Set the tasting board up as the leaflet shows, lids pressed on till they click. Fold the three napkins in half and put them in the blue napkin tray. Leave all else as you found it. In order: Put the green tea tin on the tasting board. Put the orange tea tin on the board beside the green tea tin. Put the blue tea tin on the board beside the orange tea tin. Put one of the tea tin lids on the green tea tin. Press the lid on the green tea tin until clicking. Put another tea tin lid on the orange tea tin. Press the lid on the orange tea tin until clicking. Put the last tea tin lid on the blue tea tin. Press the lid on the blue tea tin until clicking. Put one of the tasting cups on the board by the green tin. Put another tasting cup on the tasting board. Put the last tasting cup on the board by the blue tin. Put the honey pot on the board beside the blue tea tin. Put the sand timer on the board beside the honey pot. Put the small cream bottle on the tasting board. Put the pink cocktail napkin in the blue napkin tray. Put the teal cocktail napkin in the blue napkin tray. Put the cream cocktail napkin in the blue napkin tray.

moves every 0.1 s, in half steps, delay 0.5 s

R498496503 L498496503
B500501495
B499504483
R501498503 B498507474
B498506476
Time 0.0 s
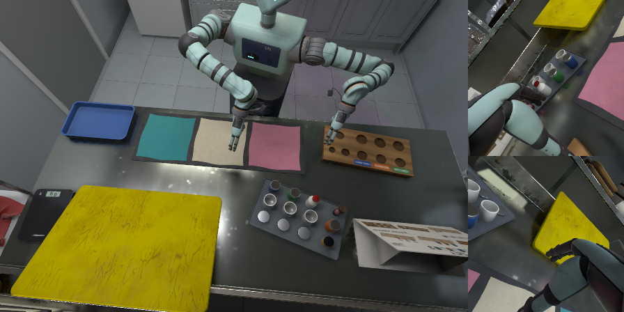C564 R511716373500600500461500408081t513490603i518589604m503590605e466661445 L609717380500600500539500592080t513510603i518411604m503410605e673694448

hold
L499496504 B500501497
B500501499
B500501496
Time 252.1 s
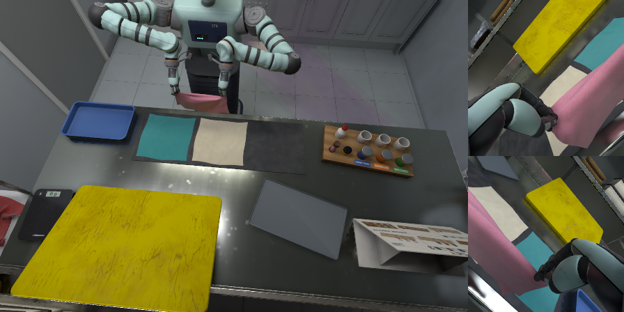C564 R435720441500600500490500400000t510544599i517535602m503550604e367655483 L488719436500600499510501599000t515462602i519458605m504465604e563691456

B496430500
B496432499
B497434499
B497437500
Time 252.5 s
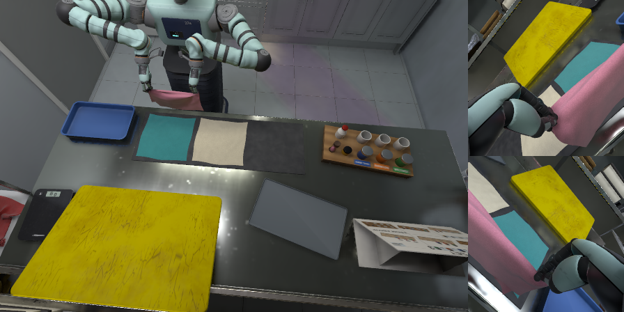C564 R402720446500600500490500401000t510544599i517535602m503550604e335655488 L455719441500600499510501599000t515462602i519458605m504465604e531691460

B497440500
B497444499
B497447499
B497450500
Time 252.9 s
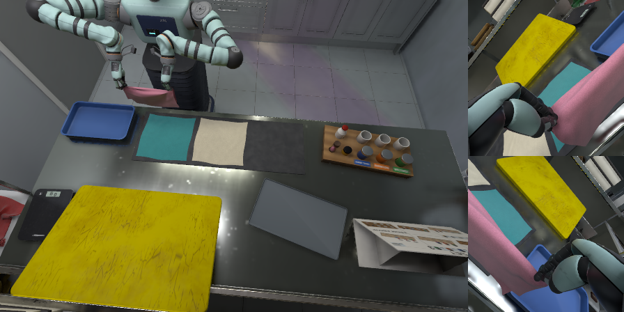C564 R372720451500600500490500401000t510544599i517535602m503550604e305655493 L425719445500600499511501599000t515462602i519458605m504465604e501691465

B498454500
B498459500
B498464499
B499469500
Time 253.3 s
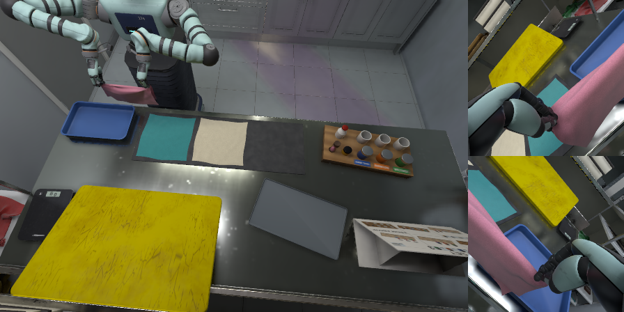C564 R347720455500600500490500401000t510544599i517535602m503550604e280655497 L400720449500600499511501599000t515462602i519458605m504465604e476691469

B499474500
B499478500
B499483500
B499489500
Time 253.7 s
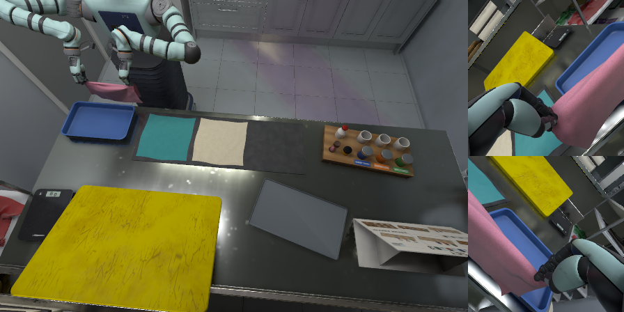C564 R328720458500600500489500401000t510544599i517535602m503550604e262655500 L381720452500600499511501599000t515462602i519458605m504465604e457691471

B500495500
hold
hold
hold
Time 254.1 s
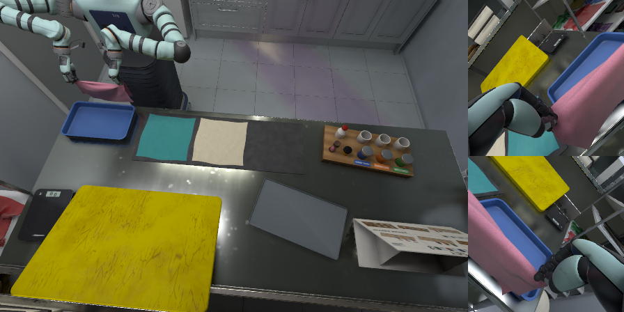C564 R319720459500600500489500401000t510544599i517535602m503550604e252655502 L371719454500600499511501599000t515462602i519458605m504465604e448691473

hold
hold
hold
hold
